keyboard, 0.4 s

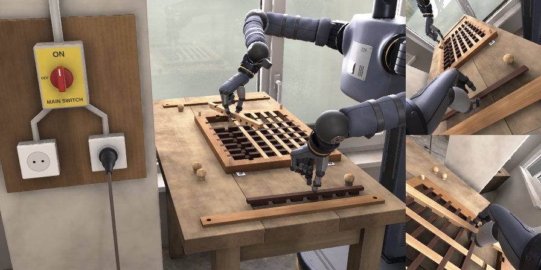R 94 494 1442, 4 100 -9, -95 1 -33, 2, tips 15 35 124, 16 58 125, 7 45 63, -10 42 56, -22 41 51. L 270 543 1018, 0 100 0, 19 0 -98, 10, tips 15 -29 124, 15 -65 125, 6 -43 74, -10 -40 66, -21 -39 60. Base. Camera 587, -1 37 93, 100 2 0

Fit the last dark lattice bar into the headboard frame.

R> a1 f24 s31 k1 e9 x2
